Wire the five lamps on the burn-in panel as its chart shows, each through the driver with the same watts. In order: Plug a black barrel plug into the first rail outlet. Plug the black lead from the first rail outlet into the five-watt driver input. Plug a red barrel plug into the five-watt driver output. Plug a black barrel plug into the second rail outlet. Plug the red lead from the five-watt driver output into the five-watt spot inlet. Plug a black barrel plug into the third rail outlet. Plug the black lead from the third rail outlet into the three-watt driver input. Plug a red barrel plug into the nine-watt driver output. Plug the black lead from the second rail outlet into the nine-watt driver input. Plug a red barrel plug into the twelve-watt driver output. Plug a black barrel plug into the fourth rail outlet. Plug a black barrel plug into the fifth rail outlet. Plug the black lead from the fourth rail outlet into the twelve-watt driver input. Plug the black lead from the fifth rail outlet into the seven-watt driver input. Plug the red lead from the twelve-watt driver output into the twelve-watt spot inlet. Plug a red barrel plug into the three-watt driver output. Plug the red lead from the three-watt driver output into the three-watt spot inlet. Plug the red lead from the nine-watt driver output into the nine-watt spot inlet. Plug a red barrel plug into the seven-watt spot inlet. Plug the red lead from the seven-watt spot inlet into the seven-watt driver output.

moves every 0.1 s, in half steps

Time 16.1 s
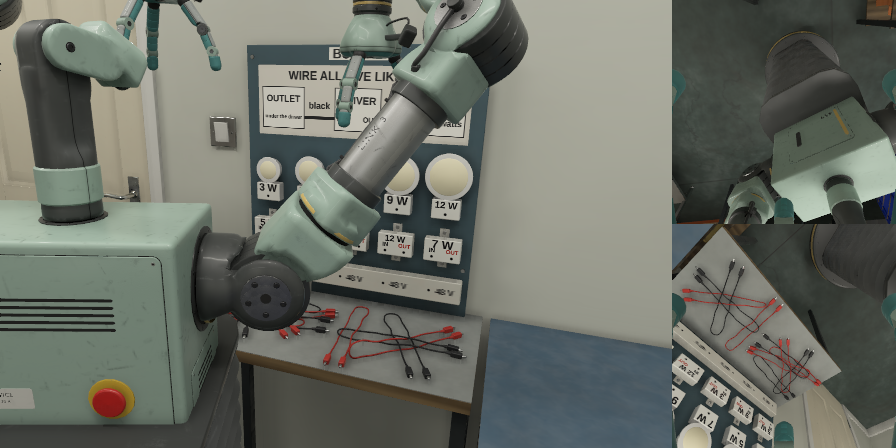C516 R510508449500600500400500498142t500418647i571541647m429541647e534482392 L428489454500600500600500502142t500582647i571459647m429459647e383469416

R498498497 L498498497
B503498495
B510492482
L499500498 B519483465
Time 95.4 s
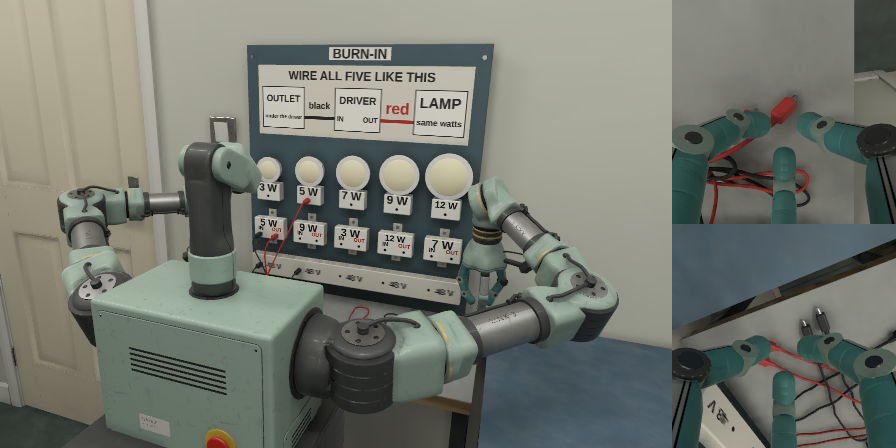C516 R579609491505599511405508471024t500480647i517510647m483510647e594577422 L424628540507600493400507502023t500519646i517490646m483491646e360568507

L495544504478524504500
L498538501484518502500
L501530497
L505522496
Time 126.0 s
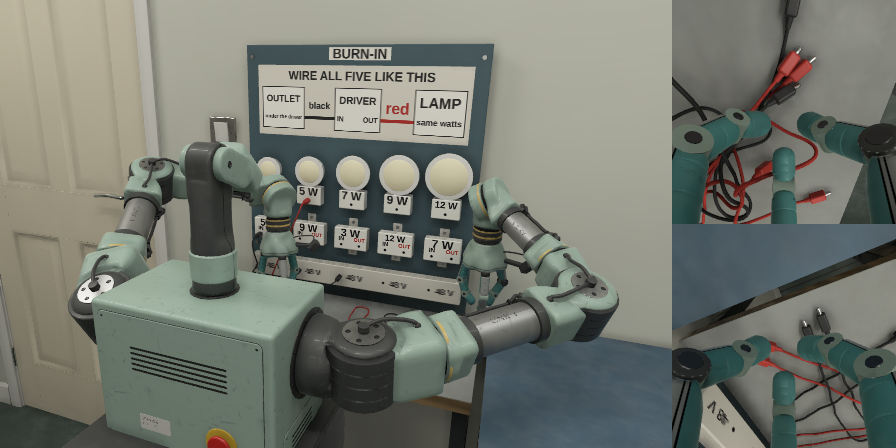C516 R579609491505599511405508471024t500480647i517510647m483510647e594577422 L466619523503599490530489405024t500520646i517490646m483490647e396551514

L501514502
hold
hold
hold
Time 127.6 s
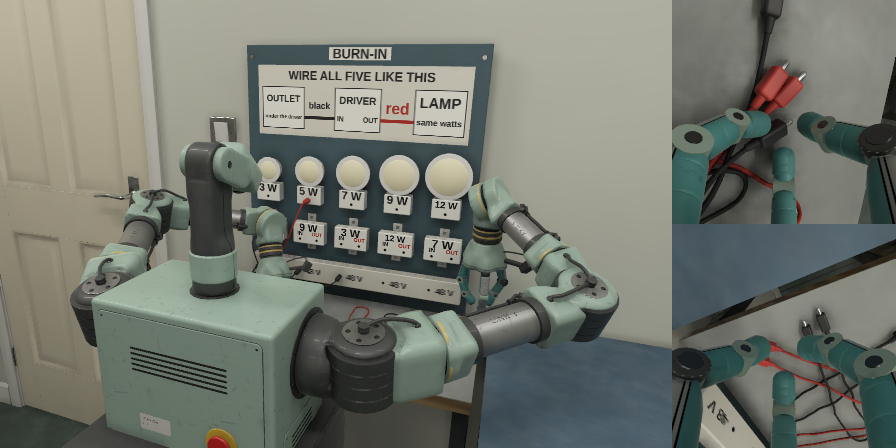C516 R579609491505599511405508471024t500480647i517510647m483510647e594577422 L465636520515590459530456415024t500520646i517490646m483490647e391570519

L493506509
L496502506
hold
L497500499t500497500i496501500m504502500
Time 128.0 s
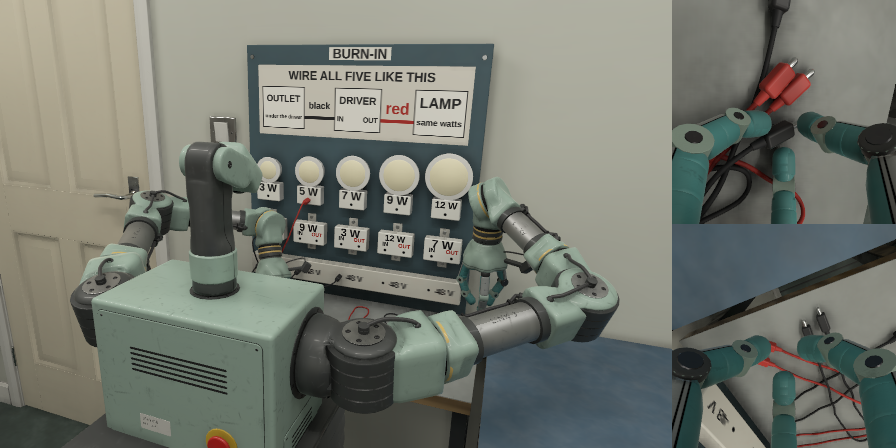C516 R579609491505599511404508471024t500480647i517510647m483510647e594577422 L464637521515590459530456415023t500520646i517491646m483490647e391571519

L497500499t500496500i496502500m505503500
L497502499t500496500i496502500
L497502499t500496500i495502500m504503500
L497502499t500499500i498500499m502501499
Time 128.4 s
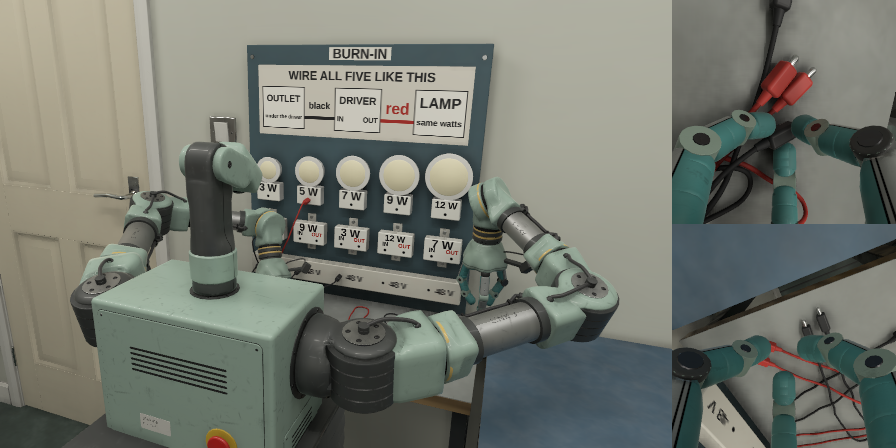C516 R579609491505599511404508471024t500480647i517510647m483510647e594577422 L464637521515590459530456415015t500515646i515492647m486493647e391571519

L499502498t500495498i491504496m509505496
Lt500488494i482509490m518509490
Lt500482490i475513483m525513483
Lm525511483
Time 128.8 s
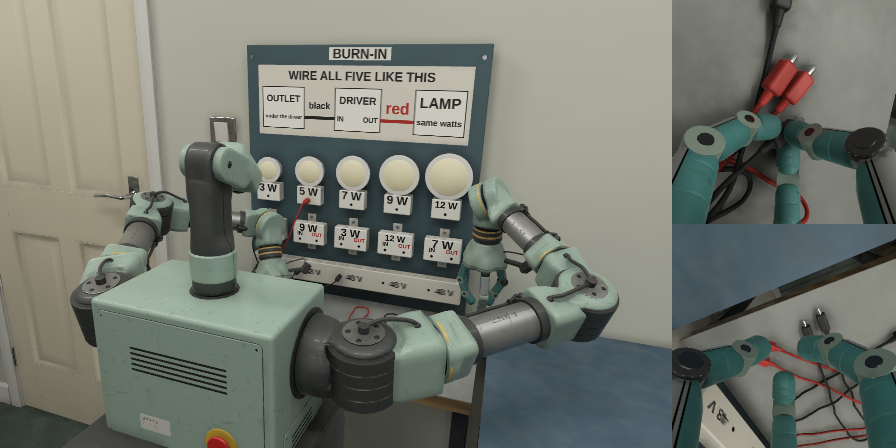C516 R579609491505599511405508471024t500480647i517510647m483510647e594577422 L464637521515590458530456415006t500508643i512496645m488497646e391571519

Li477511485m524510484
Lt500489494i478510486
Lm523509485
L497502499
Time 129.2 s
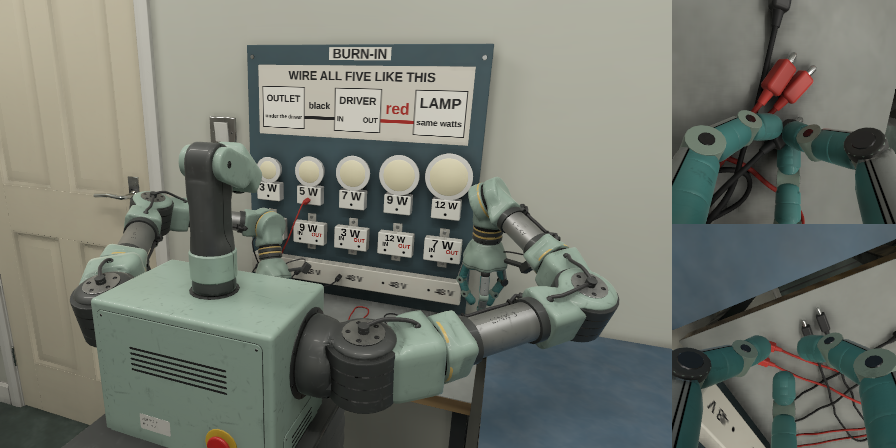C516 R579609491505599511405508471024t500480647i517510647m483510647e594577422 L465637521515590458530456415005t500508643i512497645m488498646e391571519

L501494496t500488493i476510484m525510483
L503482490502498499500
L507470485503496501500
L511460479503494501500i476511484m526510483
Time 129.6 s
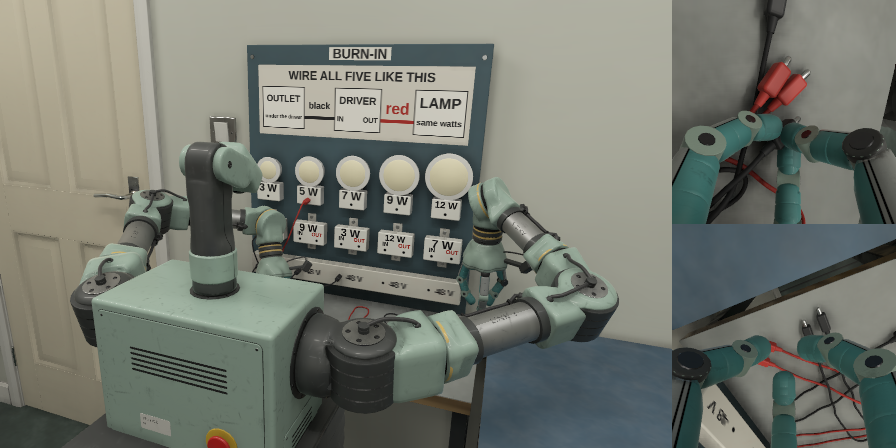C516 R579609491505599511405508471024t500480647i517510647m483510647e594577422 L465635520515590459531456415004t500506642i512496645m488498646e391570519

L517452477508486505500
L528446473514474510500
L537442474521462516500
L545442473525452516500
